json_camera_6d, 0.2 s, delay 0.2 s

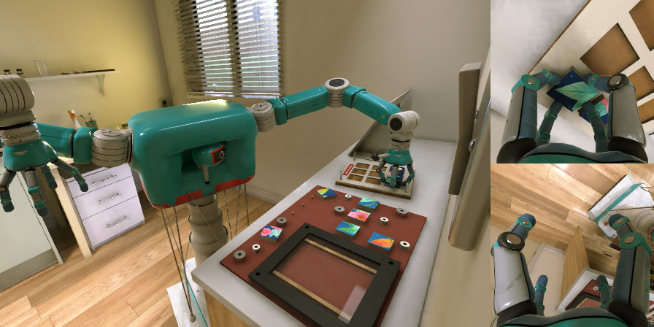R -426 71 538, 8 92 39, 87 -25 42, 120, tips 0 -67 123, 66 0 123, 0 66 123, -66 0 123. L 528 63 886, 8 92 39, -82 -16 55, 45, tips 0 29 123, 29 0 123, 0 -29 123, -29 0 123. Base. Camera 472, -8 -92 -38
{"right": {"position": [-0.426, 0.071, 0.538], "rotation": [-0.486, -0.303, 0.820, 0.870, -0.255, 0.422], "gripper": 0.120, "thumb": [0.000, -0.067, 0.123], "index": [0.066, 0.000, 0.123], "middle": [0.000, 0.066, 0.123], "ring": [-0.066, 0.000, 0.123]}, "left": {"position": [0.528, 0.063, 0.886], "rotation": [-0.566, 0.360, -0.741, -0.820, -0.160, 0.549], "gripper": 0.045, "thumb": [0.000, 0.029, 0.123], "index": [0.029, 0.000, 0.123], "middle": [0.000, -0.029, 0.123], "ring": [-0.029, 0.000, 0.123]}, "base": [0.000, 0.000, 0.000]}

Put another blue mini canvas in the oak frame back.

{"right": {"position": [-0.426, 0.071, 0.538], "rotation": [-0.486, -0.303, 0.820, 0.870, -0.255, 0.422], "gripper": 0.120, "thumb": [0.000, -0.067, 0.123], "index": [0.066, 0.000, 0.124], "middle": [0.000, 0.066, 0.124], "ring": [-0.066, 0.000, 0.124]}, "left": {"position": [0.526, 0.063, 0.885], "rotation": [-0.566, 0.359, -0.742, -0.821, -0.160, 0.549], "gripper": 0.051, "thumb": [0.000, 0.033, 0.123], "index": [0.033, 0.000, 0.123], "middle": [0.000, -0.033, 0.123], "ring": [-0.033, 0.000, 0.123]}, "base": [0.000, 0.000, 0.000]}
